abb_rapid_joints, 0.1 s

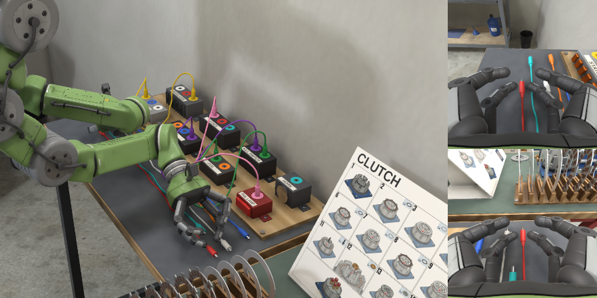R joints -15 -30 53 56 -18 -121 -121, 376 -339 47, 0 -88 -47, -100 0 0, 36, tips 18 -26 131, 18 26 130, -18 16 146, -18 -16 146. L joints -30 -27 58 45 -1 -139 -101, 371 255 48, 0 88 -47, 100 -1 0, 36, tips 18 26 131, 18 -26 130, -18 -16 146, -18 16 147. Torso joints 779. Base. Camera -161 -1246 904, 45 72 -52, 85 -53 1
T_ROB_R: MoveAbsJ [-15.1,-30.0,52.7,56.3,-17.8,-121.4,-121.4], vmax, fine, tool0;
T_ROB_R: g_MoveTo 36.3;
T_ROB_R: Set_thumb [18.4,-26.2,130.7];
T_ROB_R: Set_index [18.4,26.1,130.3];
T_ROB_R: Set_middle [-18.4,16.0,146.3];
T_ROB_R: Set_ring [-18.4,-16.3,146.4];
T_ROB_L: MoveAbsJ [-29.5,-26.7,58.4,45.3,-1.1,-138.7,-100.7], vmax, fine, tool0;
T_ROB_L: g_MoveTo 36.3;
T_ROB_L: Set_thumb [18.4,26.2,130.8];
T_ROB_L: Set_index [18.4,-26.1,130.1];
T_ROB_L: Set_middle [-18.4,-16.1,146.5];
T_ROB_L: Set_ring [-18.4,16.3,146.6];
Set_torso [779.2];
Set_base [0.0,0.0,0.0];

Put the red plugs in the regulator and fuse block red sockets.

T_ROB_R: MoveAbsJ [-15.4,-29.6,52.4,55.9,-17.6,-121.4,-120.9], vmax, fine, tool0;
T_ROB_R: Set_thumb [18.4,-25.6,129.9];
T_ROB_R: Set_index [18.4,26.0,131.3];
T_ROB_R: Set_middle [-18.4,15.9,146.3];
T_ROB_R: Set_ring [-18.4,-16.8,146.7];
T_ROB_L: MoveAbsJ [-29.5,-25.4,57.7,44.0,-0.5,-139.2,-99.4], vmax, fine, tool0;
T_ROB_L: g_MoveTo 36.7;
T_ROB_L: Set_index [18.4,-26.3,130.2];
T_ROB_L: Set_middle [-18.4,-15.7,145.8];
T_ROB_L: Set_ring [-18.4,15.8,145.9];
